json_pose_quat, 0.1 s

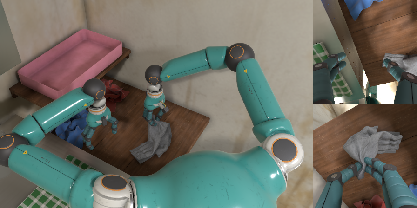R 494 -6 925, -1 0 -100, -36 93 1, 3, tips 0 -15 145, 12 5 146, -12 5 146. L 435 214 959, 0 0 -100, 38 -93 0, 90, tips 0 54 146, 12 -53 147, -12 -53 147. Base. Camera -352 259 1848, 70 -22 -68, -29 -96 2
{"right": {"position": [0.494, -0.006, 0.925], "rotation": [0.007, 0.183, -0.983, -0.002], "gripper": 0.003, "thumb": [0.000, -0.015, 0.145], "index": [0.012, 0.005, 0.146], "middle": [-0.012, 0.005, 0.146]}, "left": {"position": [0.435, 0.214, 0.959], "rotation": [0.002, 0.981, 0.192, 0.001], "gripper": 0.090, "thumb": [0.000, 0.054, 0.146], "index": [0.012, -0.053, 0.147], "middle": [-0.012, -0.053, 0.147]}, "base": [0.000, 0.000, 0.000]}

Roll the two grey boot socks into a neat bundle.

{"right": {"position": [0.512, -0.039, 0.889], "rotation": [0.007, 0.176, -0.984, -0.002], "gripper": 0.000, "thumb": [0.000, -0.003, 0.141], "index": [0.012, -0.003, 0.142], "middle": [-0.012, -0.004, 0.143]}, "left": {"position": [0.435, 0.215, 0.958]}}
